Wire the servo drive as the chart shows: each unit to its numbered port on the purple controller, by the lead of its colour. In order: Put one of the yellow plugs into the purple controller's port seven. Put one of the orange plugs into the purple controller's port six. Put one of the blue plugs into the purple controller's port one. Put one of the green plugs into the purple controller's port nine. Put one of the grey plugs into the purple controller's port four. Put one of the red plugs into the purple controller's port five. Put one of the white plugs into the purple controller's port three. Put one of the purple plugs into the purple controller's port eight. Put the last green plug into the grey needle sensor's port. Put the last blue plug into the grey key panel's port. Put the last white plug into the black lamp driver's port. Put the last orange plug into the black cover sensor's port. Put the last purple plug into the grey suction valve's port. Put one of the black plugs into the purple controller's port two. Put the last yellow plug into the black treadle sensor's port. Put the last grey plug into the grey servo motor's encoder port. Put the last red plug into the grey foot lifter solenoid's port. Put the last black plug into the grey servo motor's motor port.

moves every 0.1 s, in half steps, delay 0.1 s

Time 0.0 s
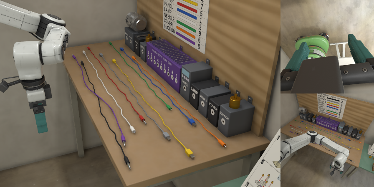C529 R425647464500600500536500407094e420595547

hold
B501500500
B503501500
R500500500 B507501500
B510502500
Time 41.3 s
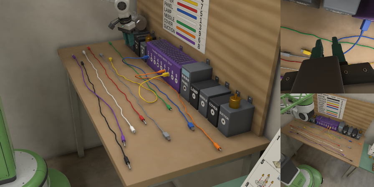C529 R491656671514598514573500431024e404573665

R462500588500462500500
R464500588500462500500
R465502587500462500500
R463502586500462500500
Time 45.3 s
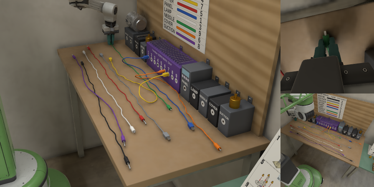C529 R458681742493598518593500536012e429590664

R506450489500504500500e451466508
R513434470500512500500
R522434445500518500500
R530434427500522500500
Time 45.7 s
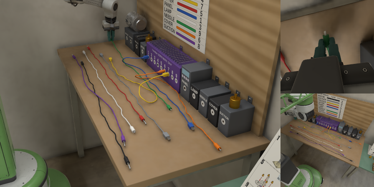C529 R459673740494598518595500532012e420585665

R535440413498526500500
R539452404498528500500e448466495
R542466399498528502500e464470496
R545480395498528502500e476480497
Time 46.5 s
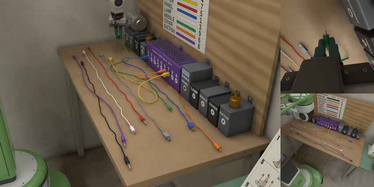C529 R476658701501598520600500496012e401574664

R546500393498526500500
R546500393500526500500
R546498393500526500500
R546498393500526500500e539506510
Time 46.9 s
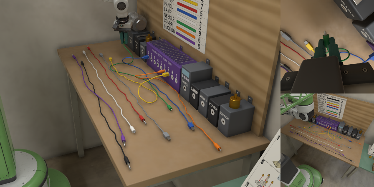C529 R485658678505598519597500477012e404574664

R546498393498526500500e546504512
R544498393498526502500e557508512
R544498393500526502500e563516510
R546498393500526500500e572518507
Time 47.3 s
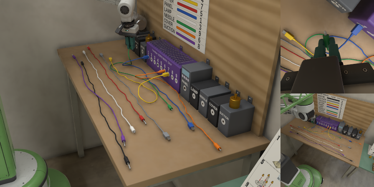C529 R495657656508598517591500459012e413576667

R545498395500526500500e577520504
R546500393500526500500e586524500
R546498393500524500500e593524496
R544498393498524500500e596524490
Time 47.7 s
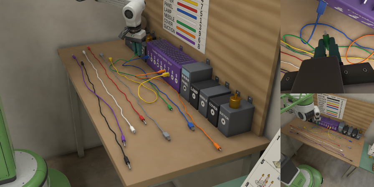C529 R504657633511598516582500442012e430580668

R544498393498526500500e600524483
R544498393500526500500e604524475
R544498393500526500500e608524466
R545498395500526500500e607522460
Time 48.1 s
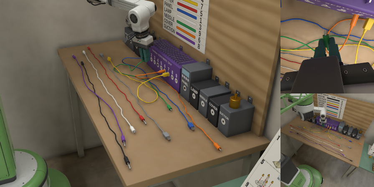C529 R513657611514598513570500428012e451585664

R546498393500526500500e604522453
R547506396498526498500e600518446
R550518400498528498500
R552538419500528500500
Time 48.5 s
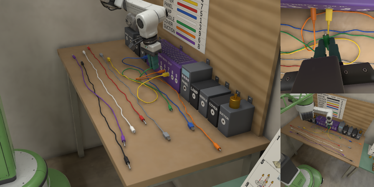C529 R523657589516598511555500416012e473590654

R552558440500526500500
R548554469500520500500
R541534492498512498500
R526514504
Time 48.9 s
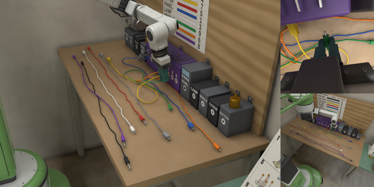C529 R534667575517598508539501408012e486595643

R510504502
R502500500500500500500
hold
hold
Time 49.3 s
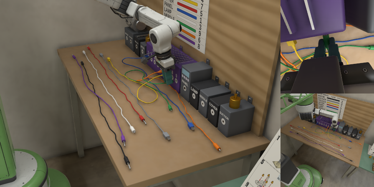C529 R537669576518598507537500407012e486595643

hold
hold
hold
hold
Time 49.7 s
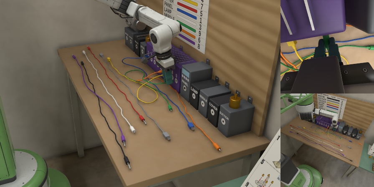C529 R537669576518598507537500407012e486595643

R505500503
R511500506
R515500505
R515498505
R517498506502500498500e511490498
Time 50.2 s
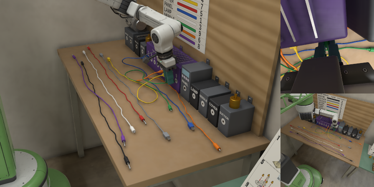C529 R539669577518598507537500407012e487595642

R523498509
R526498512501500494500
R530498513502500492500
R525498509
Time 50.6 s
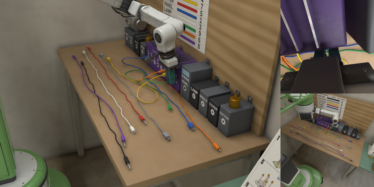C529 R541669578517598507537500407012e488594642

hold
hold
R517498508
R509498504501498494500
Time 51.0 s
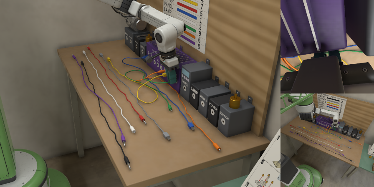C529 R541669578517598507537501407012e488594642

R502500500501498496500
R496500499500500498500
R496500499
hold
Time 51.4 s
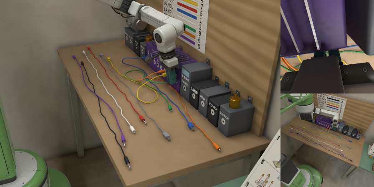C529 R541669578518598508537500407012e488595642

R496498499
hold
hold
R494498499500500502515
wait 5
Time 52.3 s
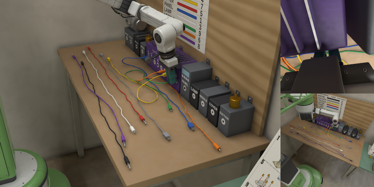C529 R541669578518598507537500407012e488595642

hold
R498498500
hold
hold
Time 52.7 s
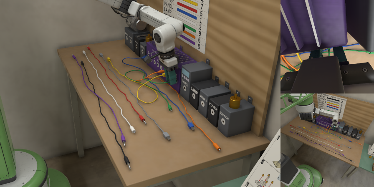C529 R541669577518598507537500407027e487595642

R500500500
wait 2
R493480496
R486460489500502500500e507480508
R482452471500512500500e516474503
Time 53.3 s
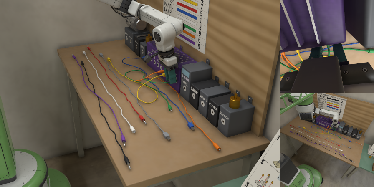C529 R540666577518598507537500407027e488594642

R477458454500526500500e522478493
R477466438500534500500e531482482
R478474430500536500500e537486471
R485482429500536500500e540490466
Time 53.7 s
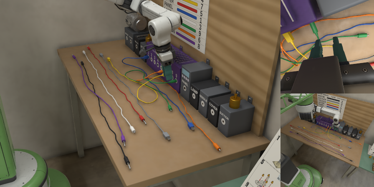C529 R535658567519598504519500402027e492589641

R490488432500536500500e539492463
R495494429500538500500e537496461
R496496425500538500500e539496453
R496500423500538502500e540498449
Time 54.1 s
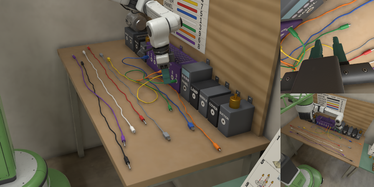C529 R534656552519598499492501400027e500588633

R498502424500536502500e538498447
R498502424498536500500e535500444
R497502421498538500500e533498444
R498504424500538500500e533494442
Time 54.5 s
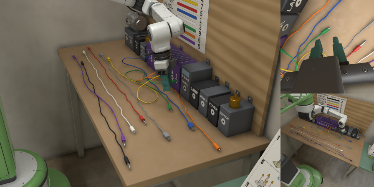C529 R533657536518598493465500406027e508587622

R498504424500538500500
R496506423500538500500
R494508425498536500500
R496512425498536500500
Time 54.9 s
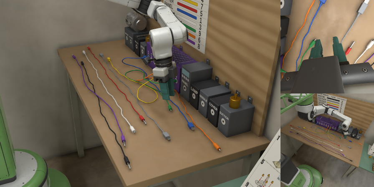C529 R532658519515598489441500419027e515587609

R495514427500538500500
R494518425500538500500e516500434
R491520427498536500500
R491520428498536500500
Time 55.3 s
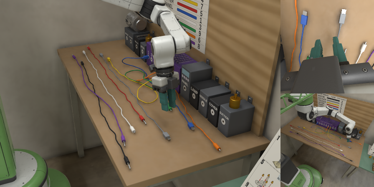C529 R531661504511598485421500438027e518588595

R491522430500536500500
R493520439500532498500
R494516452498524498500
R498508473498514500500
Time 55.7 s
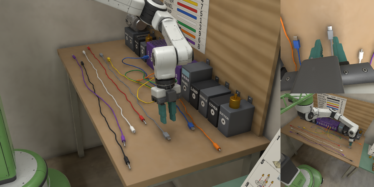C529 R529666490508598483409500459027e519590582

hold
hold
hold
R494520509e497506503
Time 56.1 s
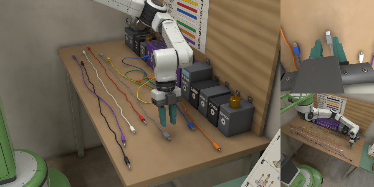C529 R529667488507598482407500463027e519590579

R488542518e494514511
R490552518
R493550513
R494544509
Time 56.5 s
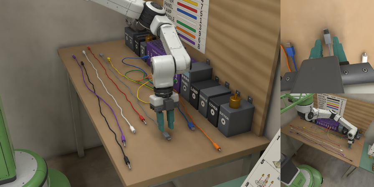C529 R528675491507598482407500463027e518593580

R497536503
R500520500
R500508500
hold
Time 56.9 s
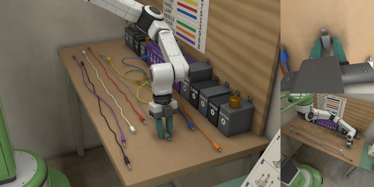C529 R527681492507598482407500463027e516597580

hold
R500500500500502500473
hold
R500500500500500500500
hold
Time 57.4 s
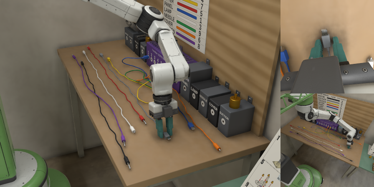C529 R527681492507598482407500464025e516597580

hold
hold
hold
hold
R499476504
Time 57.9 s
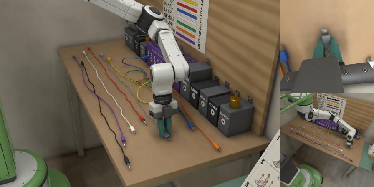C529 R527681492507598482407500463016e516597580

R498450510500496500500
R496430536500484500500e513466542
R491428561500472500500e510462566
R490432584500466500500e502466584
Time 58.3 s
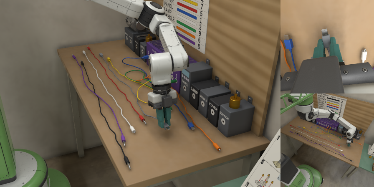C529 R527671497509598482410500456016e517593585

R488442592502464502500e493474590
R487456599502462502500e484482595
R485468605502462500500e475486597
R484482609502462500500e464492599
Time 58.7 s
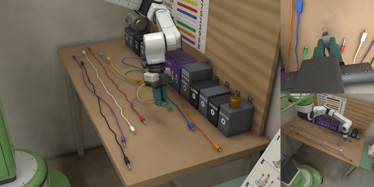C529 R524660516513598485425500434016e516588604

R484490611500464500500e454496598
R484496611500464500500e446498599
R484498611502466502500e440496596
R484498609502466502500e435492590
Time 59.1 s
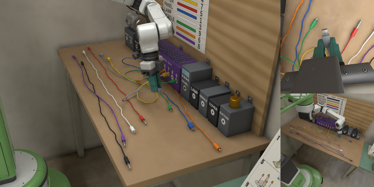C529 R521658539516598489444500417016e507587625

R484498611500466500500e428488589
R484498611500464500500e420488585
R484498611502464500500e418486578
R484498609502466500500e412482573
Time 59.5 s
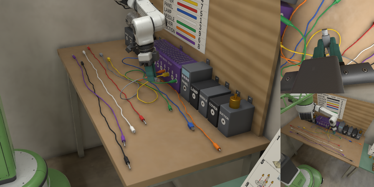C529 R518657560518598493464500407016e491585644

R483500609500466500500e407480568
R484498611500466500500
R484498611500466500500
R484498609500464500500
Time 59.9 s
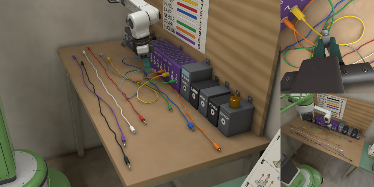C529 R515657586519598498492500400016e472581659

R484502609502464500500e406476537
R491512607502464500500e419482525
R499528600500464500500e432498514
R508548584500464500500e452520504
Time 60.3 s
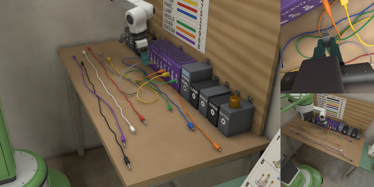C529 R512659609519598504518500402016e452576667

R517556565500468500500
R524544542500480500500
R527524526500490500500
R518508512
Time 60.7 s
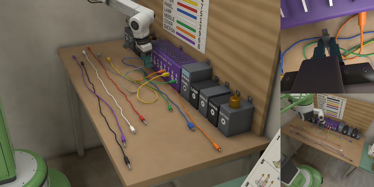C529 R516669621518598507536500407016e445581666

hold
hold
hold
hold
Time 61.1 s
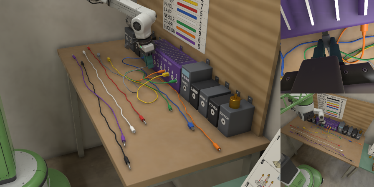C529 R517669622518598507537500407016e446582666

hold
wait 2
R508500502
R513500505
R515500505
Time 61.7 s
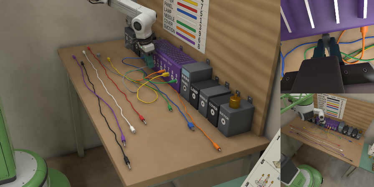C529 R518669622518598507537500407016e447582666

R515498505
R519498506500500498500
R523498509503500497500
R525498509503500495500
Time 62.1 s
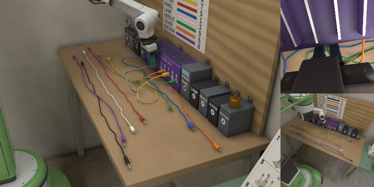C529 R521669623517598507537500407016e449582666

R528498512
R525498509501500494500
hold
hold
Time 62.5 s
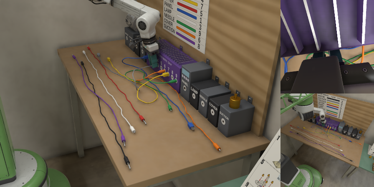C529 R523669624517598507537500407016e450583665

hold
R509498504501500494500e500494502
R500500500500500498500
R496500499
hold
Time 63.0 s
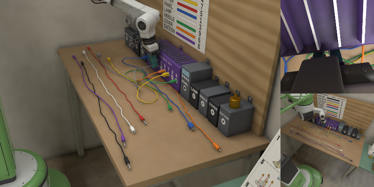C529 R523669624517598507537500407016e450582666

hold
R498498498500500500510
R498498498500500500508
hold
hold
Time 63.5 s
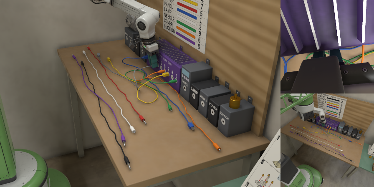C529 R523669624518598508537500407019e450582666

hold
hold
R500500500
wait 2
R493480496
R486460489500502500500
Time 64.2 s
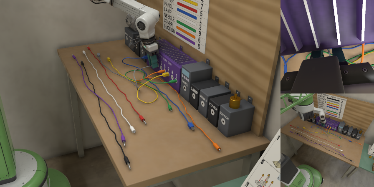C529 R522669624518598508537500407024e450582666

R478450469500514500500
R475452447500526500500
R474462431500532500500e520474502
R478474424500536502500
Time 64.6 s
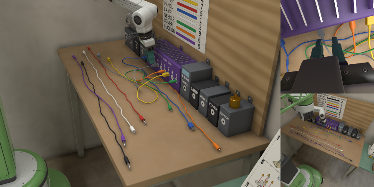C529 R518660618519598506528500404024e449577667

R483484419500538502500
R485490417500538500500
R490494414500538500500
R493498410500538500500e569508476
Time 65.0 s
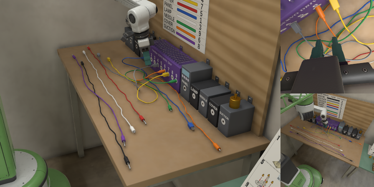C529 R514656601519598501502501400024e457575666

R493502408500538500500e574512469
R493502408500536500500e575514465
R493502410500536502500e574516459
R493500410500538502500e573516455
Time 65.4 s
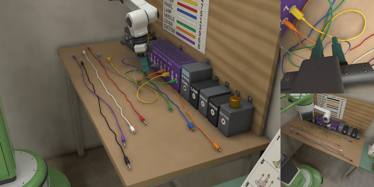C529 R513656582519598496475501403024e472578659

R493502408498538500500e575512449
R493504408498538500500e572516442
R491506410500538500500e571516438
R490508412500538500500e568514433
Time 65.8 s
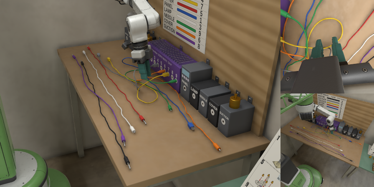C529 R511657563516598490449500414024e488581648

R490512412500538500500
R490514412500538500500
R490518414500536500500
R488520413498536500500
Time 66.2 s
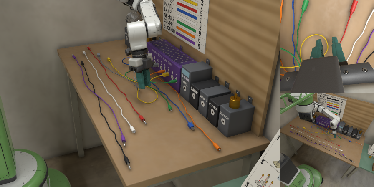C529 R510660545513598487427500431024e502585633

R488524415498538500500e544512421
R487526419500536500500
R490522432500530500500
R493516449498524500500
